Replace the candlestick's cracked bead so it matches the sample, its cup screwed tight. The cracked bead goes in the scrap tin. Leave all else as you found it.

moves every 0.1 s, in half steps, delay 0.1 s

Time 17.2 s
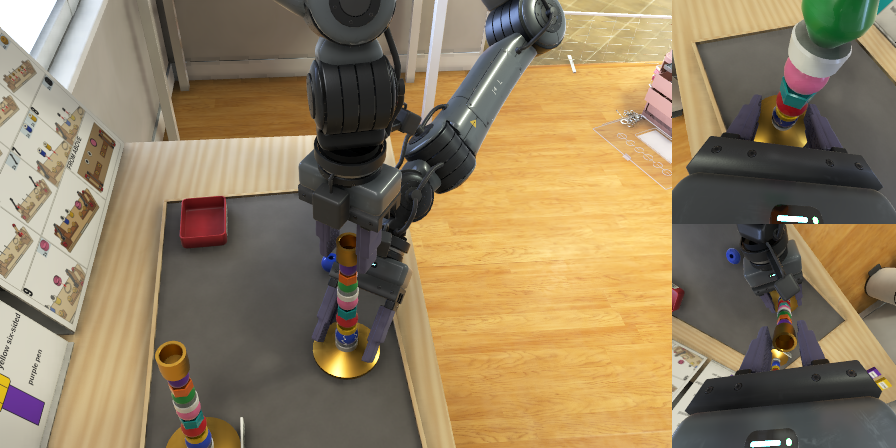C546 R503635369500600500573500432038e438534389 L502677366464559428410499544061e573621476

R501502504500610500500
R500502503500608500500
R500502503500608500500
R500502503500610500500
R498502504500610500500e497510497
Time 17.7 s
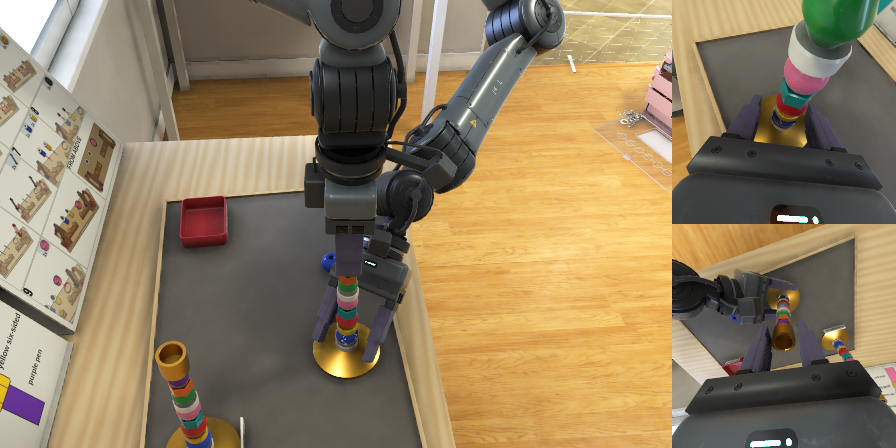C546 R504635369500600499477499403038e436542386 L502677366464559428410499544061e573621476

R498502504500608500500e497500500
R501500504500608500500e501496502
R501502504502608499500e500500500
R501502504500608500500e501496502
R498502504500610500500
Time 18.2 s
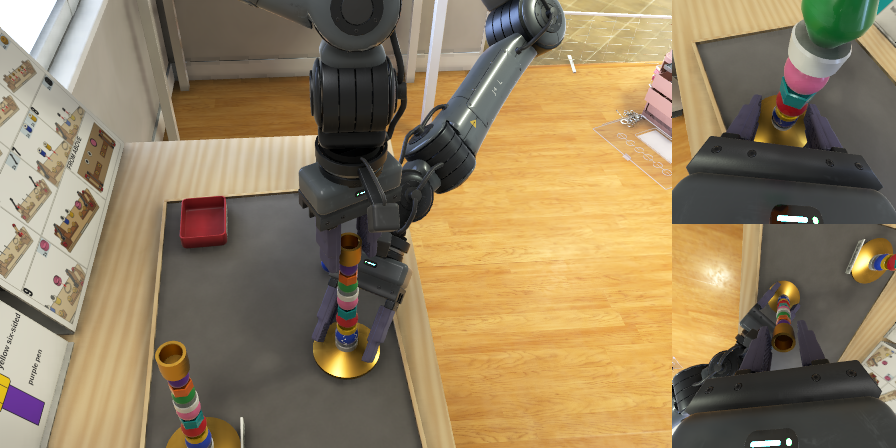C546 R503635369500600500405500470038e436542386 L502677366464559428410499544061e573622476

R500500503500608500500e500500500
R500502503500608500500e501496502
R501502504500608500500e501496502
R498502504500610500500e499504498
R500500503500610500500e500500500
